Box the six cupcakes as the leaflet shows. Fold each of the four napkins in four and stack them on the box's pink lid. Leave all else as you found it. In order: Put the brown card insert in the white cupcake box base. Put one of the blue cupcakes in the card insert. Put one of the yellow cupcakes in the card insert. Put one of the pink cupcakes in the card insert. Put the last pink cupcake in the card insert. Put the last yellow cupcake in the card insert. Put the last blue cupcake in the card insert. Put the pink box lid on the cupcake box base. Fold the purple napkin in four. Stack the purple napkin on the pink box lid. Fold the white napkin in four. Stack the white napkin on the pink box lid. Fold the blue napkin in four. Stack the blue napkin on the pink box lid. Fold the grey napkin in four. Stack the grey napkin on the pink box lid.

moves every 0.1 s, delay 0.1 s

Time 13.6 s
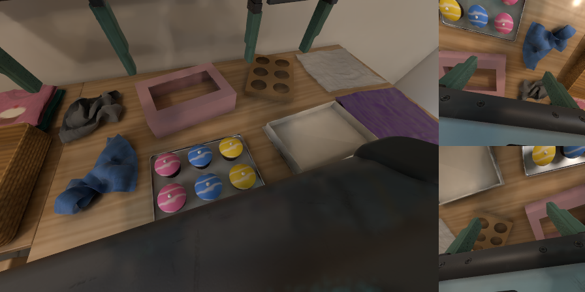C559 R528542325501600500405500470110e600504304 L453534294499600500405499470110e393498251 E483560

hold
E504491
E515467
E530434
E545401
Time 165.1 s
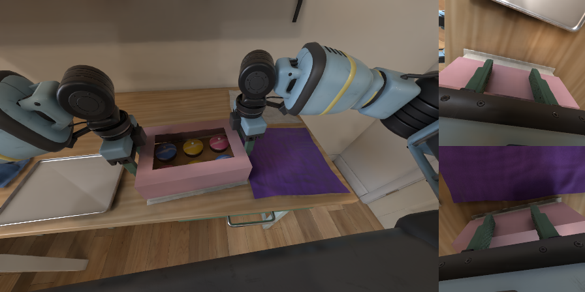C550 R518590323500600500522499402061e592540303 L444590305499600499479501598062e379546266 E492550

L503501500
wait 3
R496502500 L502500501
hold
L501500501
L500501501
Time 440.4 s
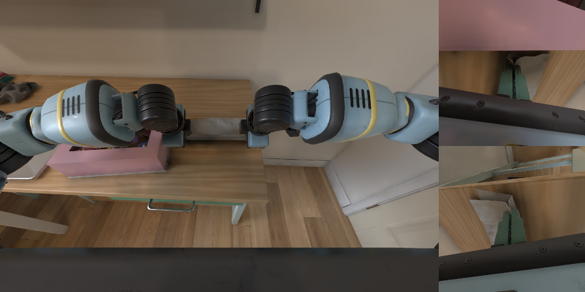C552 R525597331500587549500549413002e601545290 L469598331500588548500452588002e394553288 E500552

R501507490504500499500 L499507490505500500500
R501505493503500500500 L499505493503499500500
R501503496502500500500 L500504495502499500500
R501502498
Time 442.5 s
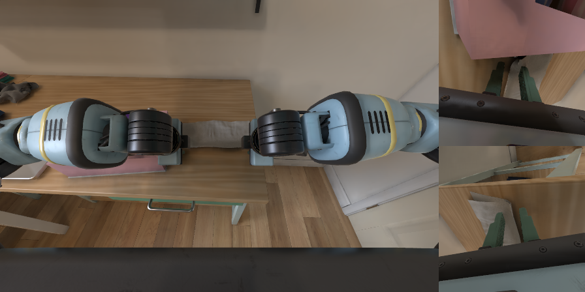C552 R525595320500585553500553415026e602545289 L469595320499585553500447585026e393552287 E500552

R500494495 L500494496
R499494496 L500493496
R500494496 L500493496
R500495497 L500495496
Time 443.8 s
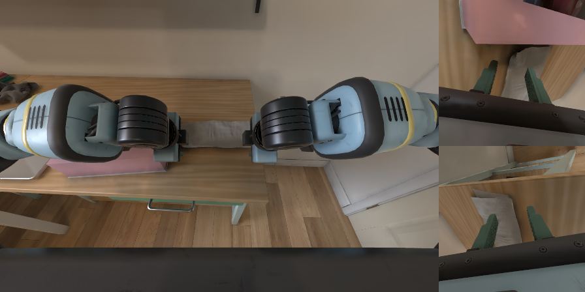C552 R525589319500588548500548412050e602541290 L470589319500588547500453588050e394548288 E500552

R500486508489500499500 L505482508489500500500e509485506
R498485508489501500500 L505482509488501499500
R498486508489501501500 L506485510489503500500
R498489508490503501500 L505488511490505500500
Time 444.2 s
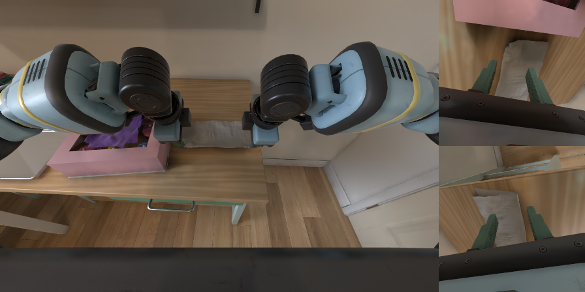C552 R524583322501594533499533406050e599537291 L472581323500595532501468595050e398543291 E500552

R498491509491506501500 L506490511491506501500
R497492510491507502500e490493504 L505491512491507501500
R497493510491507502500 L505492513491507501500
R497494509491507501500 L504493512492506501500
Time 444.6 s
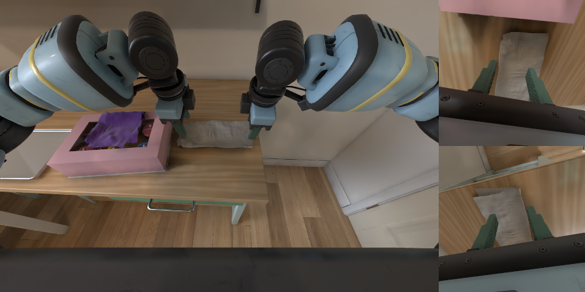C552 R523578327501598519490519402050e595535292 L474576328501598517510483598050e404540294 E500552

R497495508493506501500 L504494510494505501500
R498496506495504501500 L503496507496504501500
R499498503 L502498503
R499499501499501500500 L501499501499501500500
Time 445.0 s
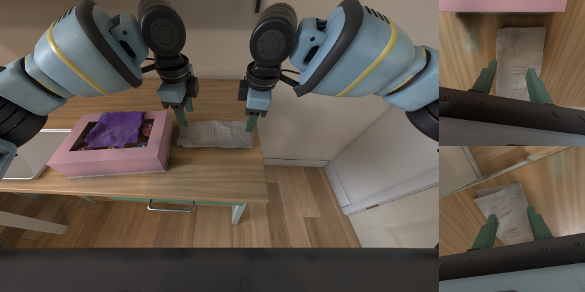C552 R522577329500600509483509402050e592534294 L476574332500600509517491598050e409539295 E500552

hold
hold
hold
R499501500500502501516 L500500502500501500516
R498501499500504502500 L501501503499504499500
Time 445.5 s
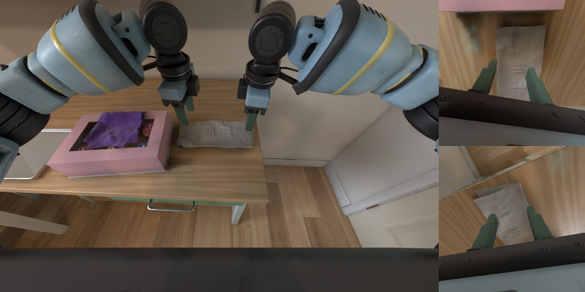C552 R522576330500600509482509402050e591534294 L476574332500600508518492598050e409539295 E500552

R495501498500508503500 L503502506498508498500
R493501497500511504500 L504502508497511497500
R491502496500514504500 L505503510497513497500
R490503496501516505500 L505503511497515497500
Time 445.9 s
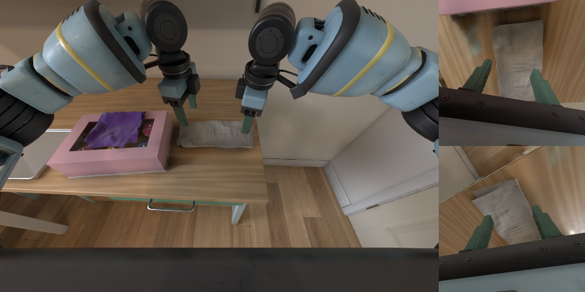C552 R519577328496599509465508407066e591535294 L478575336505600504533495594066e411540296 E500552

R489503496501517506500 L505503511496516496500
R489502496500517506500 L506503511496516496500
R489501497500517506500 L506504511496516496500
R489502497500517506500 L505503511496516496500
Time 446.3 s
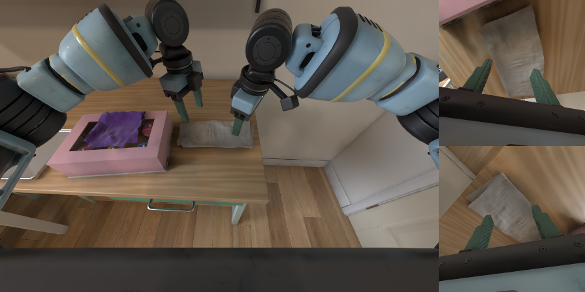C552 R515578327491599512444505417066e591537294 L480576340510599496552498585066e416542297 E500552

R490503497500517505500e499500500 L505503510496516497500e514496503
R490503497501517505500 L506503510496516497500e516497502
R490504499501516504500 L507504509497516496500e517499503
R489507501501516503500 L508507507497516497500e521502504
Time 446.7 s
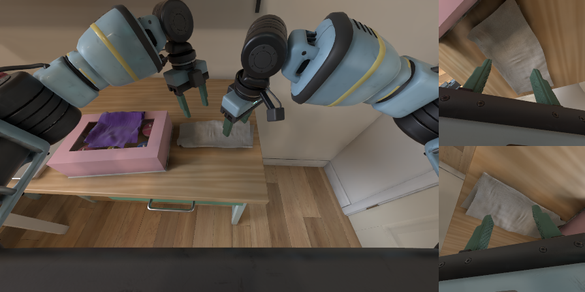C552 R510579326487598516424501434066e589538295 L482577345513598487571500570066e423541299 E500552

R488508503502516502500 L509509505497517498500e521502502
R488508504503516501500 L511510503497518499500
R489509505502517501500 L511511502498518499500
R489509505502517501500 L512511501498517499500
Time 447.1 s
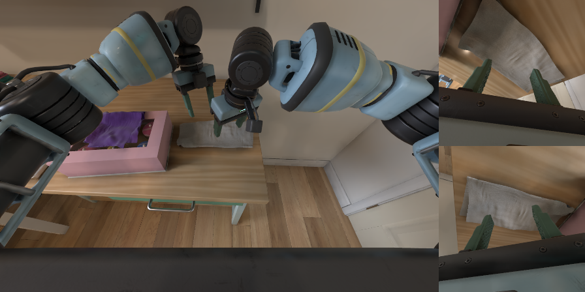C552 R505583327490597522411501455066e584539297 L486581347511597479587501549066e434541300 E500552

R489510504502516501500 L511512500498517499500
R488510504502516501500 L512511500498518499500
R489510504503517501500 L512511501498518499500
R490510504503517501500 L511512501498517499500
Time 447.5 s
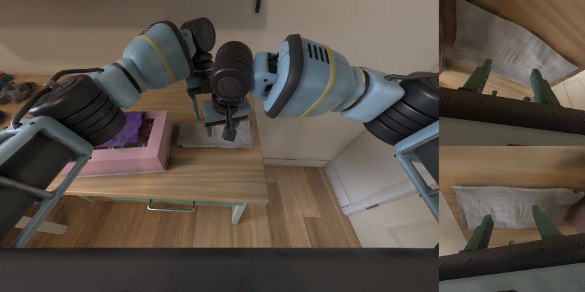C552 R500587329495596527402501479066e577541298 L492586347506596473597501524066e447542299 E500552

R491512504502514501500 L510514500498516499500
R492514504501511501500 L509516500498514499500
R495517503501507501500 L505519500499508499500
R498519502e497507500 L503520499
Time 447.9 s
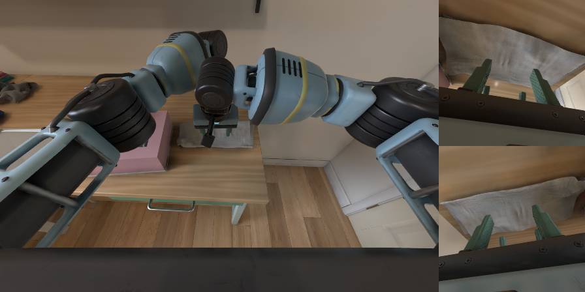C552 R496593331499595531400500499066e572545299 L496592348500595469600500502066e459544297 E500552

R499516502 L500517499
R500510501 L500510499
R500505500 L500505500
hold
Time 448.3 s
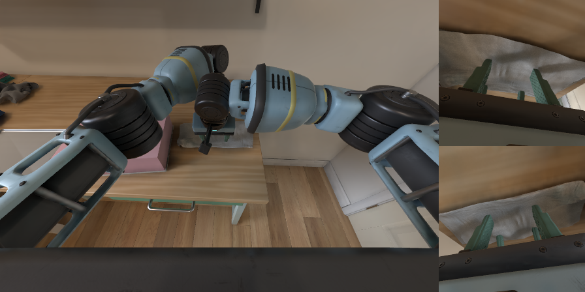C552 R496599331499595531400499500066e572547299 L496599347501595469600500501066e458547297 E500552

L500500500
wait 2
R500501500 L500501500
R500502500 L500503500
R500503500 L500504500
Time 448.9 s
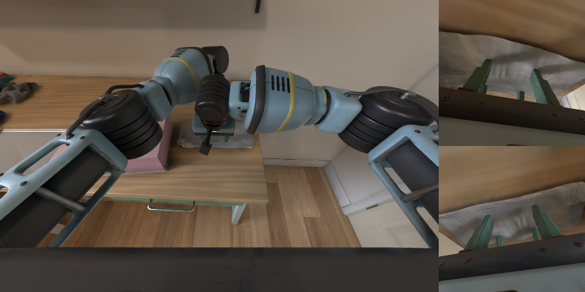C552 R496599331499595531400499500066e572547299 L496599347501595469600500501066e458547297 E500552

R500503500 L500503500
R500503500 L500503500
R500503500 L500503500
R500503500 L500503500
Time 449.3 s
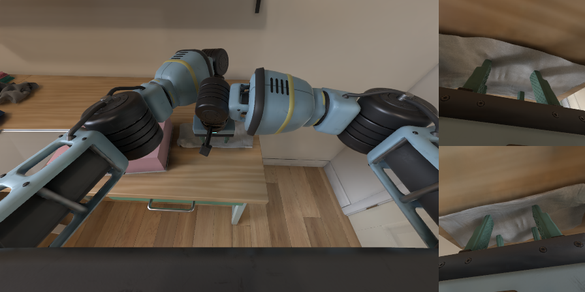C552 R496601331499595531400499500066e572548299 L496600348501595469600500501066e458548297 E500552

R500504500
R500504501 L500504500
R500503501 L500503500
R500504500
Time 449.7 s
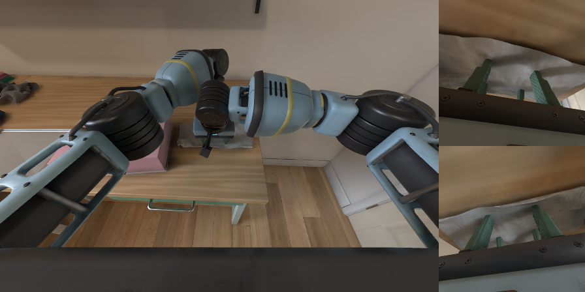C552 R496602332500595531400500500066e572548299 L496600348500595470600500501066e459548297 E500552

hold
hold
R500503501499500500491 L500503500500500500492
hold
R500503500500500501495 L500503500500500499490
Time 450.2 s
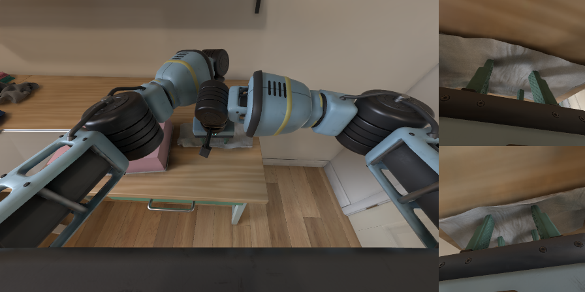C552 R496602332500595531400500500057e571548299 L496600348500595470600501501058e458548297 E500552

R500503500500500501503
R500503500500500500495 L501503500499500499504
hold
hold
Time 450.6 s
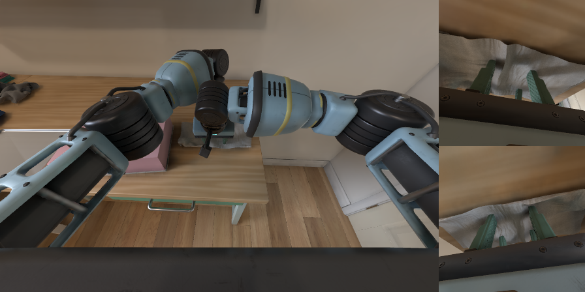C552 R496602332500595532400501500054e571548299 L496600348500595469600500501055e459548297 E500552

hold
R500503501499500501494 L500503501500500500492
hold
hold
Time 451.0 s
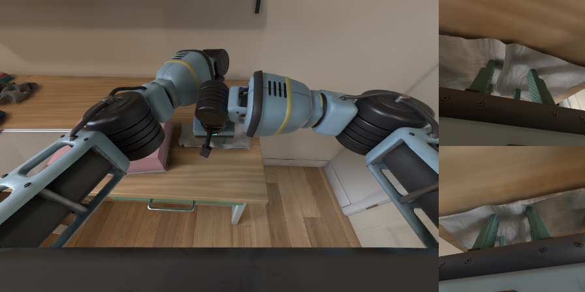C552 R496602332500595531400500500048e571548299 L496600348500595470600501501047e459547297 E500552

L500503500500500499500
R499503500500500500494 L500503500500500499495
hold
hold
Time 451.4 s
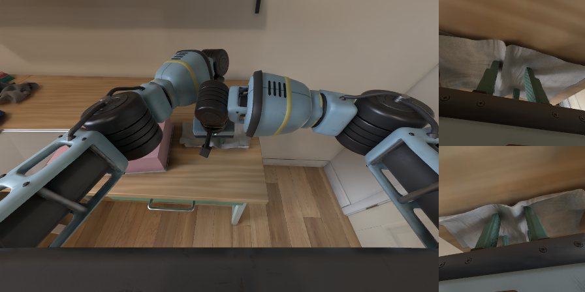C552 R496602332501595531400501500042e571548299 L495600348500595470600500501042e458548297 E500552

hold
R500504501500500501495 L501504500500500499494
hold
R500503500 L501503501
hold
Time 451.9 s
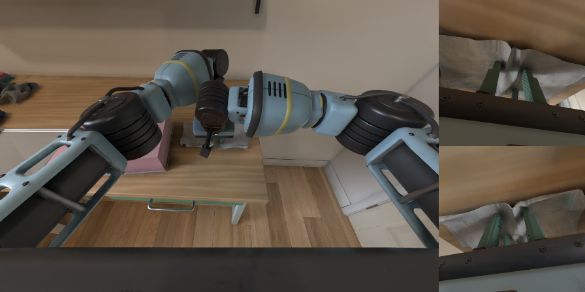C552 R496602332500595532400500500037e572548299 L495601348500595470600500501036e458548297 E500552

R500503500499500501494 L501503500499500500495
hold
hold
R499504500500500500500
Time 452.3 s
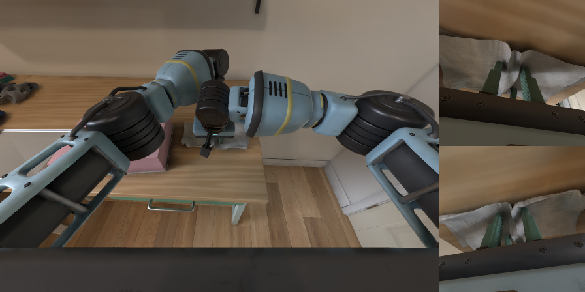C552 R496602332500595531400500500031e572548299 L496600348500595469600501501032e459547297 E500552

R500504500500500500494 L500503500500500499493
hold
R499503501
L501504501500500500503
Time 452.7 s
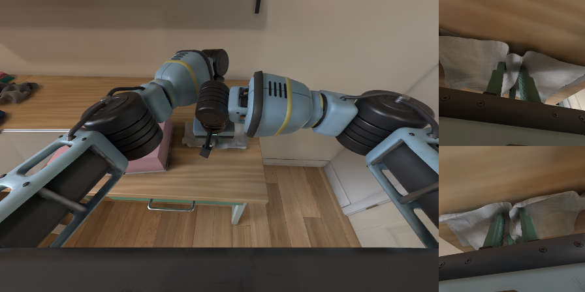C552 R496602332500595532400500500026e572548299 L496600347500595470600500501025e458548297 E500552

R500503500500500500495 L501503501500500500496
hold
hold
R500504500
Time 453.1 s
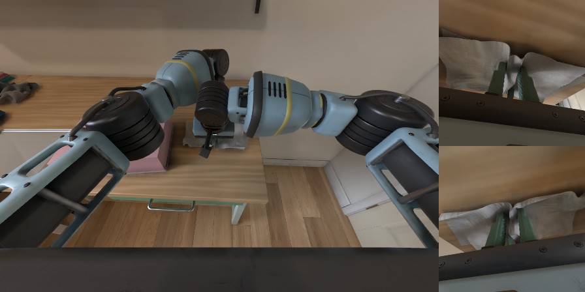C552 R496602332500595532400500500021e572548299 L496600348500595470600500501021e459548297 E500552

R500504500499500501494 L500503500500500500493
hold
hold
R499503500 L500504501
